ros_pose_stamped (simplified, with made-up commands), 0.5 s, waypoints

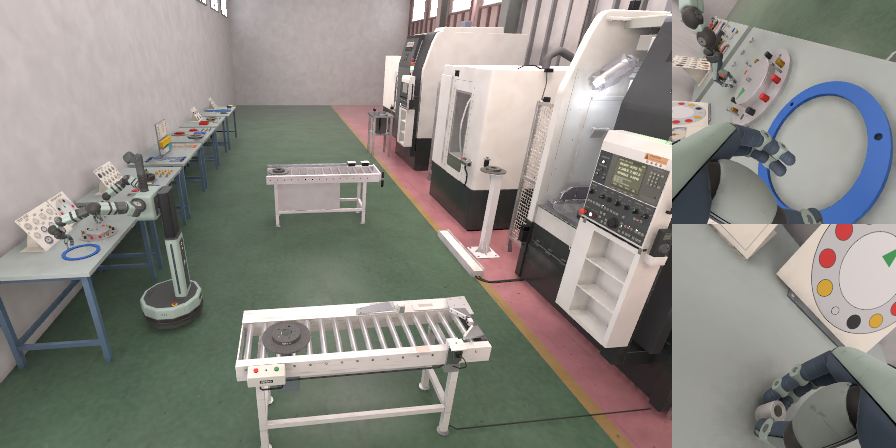R 603 -272 867, 0 1 -100, 97 -26 0, 13, tips 12 25 105, 20 49 106, 5 51 105, -9 33 55. L 503 406 968, -1 -1 -100, 0 100 -1, 41, tips 13 -12 104, 20 -66 105, 5 -67 105, -8 -34 56. Base. Camera -1120 3157 2307, -12 -91 -41, -99 12 1
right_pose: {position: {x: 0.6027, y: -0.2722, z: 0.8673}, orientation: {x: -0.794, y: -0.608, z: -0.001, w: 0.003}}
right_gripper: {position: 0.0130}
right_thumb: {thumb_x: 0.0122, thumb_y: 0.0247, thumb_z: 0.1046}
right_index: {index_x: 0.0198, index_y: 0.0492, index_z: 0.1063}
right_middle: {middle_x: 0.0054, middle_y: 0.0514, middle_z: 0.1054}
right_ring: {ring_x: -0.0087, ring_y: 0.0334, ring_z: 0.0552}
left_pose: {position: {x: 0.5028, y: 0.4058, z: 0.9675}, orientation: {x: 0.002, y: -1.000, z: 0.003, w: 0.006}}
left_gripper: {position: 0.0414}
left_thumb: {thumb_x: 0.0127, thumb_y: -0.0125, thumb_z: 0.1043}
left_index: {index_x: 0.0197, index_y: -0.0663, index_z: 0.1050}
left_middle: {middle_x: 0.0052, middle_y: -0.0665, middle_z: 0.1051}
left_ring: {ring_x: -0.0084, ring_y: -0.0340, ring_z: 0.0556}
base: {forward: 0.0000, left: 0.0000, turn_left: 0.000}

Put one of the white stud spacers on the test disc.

right_pose: {position: {x: 0.6022, y: -0.2718, z: 0.8959}, orientation: {x: -0.794, y: -0.608, z: -0.001, w: 0.003}}
right_gripper: {position: 0.0000}
right_thumb: {thumb_x: 0.0142, thumb_y: 0.0377, thumb_z: 0.1007}
right_index: {index_x: 0.0191, index_y: 0.0418, index_z: 0.1033}
right_middle: {middle_x: 0.0045, middle_y: 0.0461, middle_z: 0.1029}
right_ring: {ring_x: -0.0087, ring_y: 0.0334, ring_z: 0.0522}
left_pose: {position: {x: 0.5027, y: 0.4056, z: 0.9681}, orientation: {x: 0.002, y: -1.000, z: 0.003, w: 0.006}}
left_gripper: {position: 0.0417}
left_thumb: {thumb_x: 0.0128, thumb_y: -0.0114, thumb_z: 0.1045}
left_index: {index_x: 0.0197, index_y: -0.0670, index_z: 0.1055}
left_ring: {ring_x: -0.0084, ring_y: -0.0333, ring_z: 0.0552}
base: {forward: 0.0007, left: 0.0008, turn_left: 0.000}
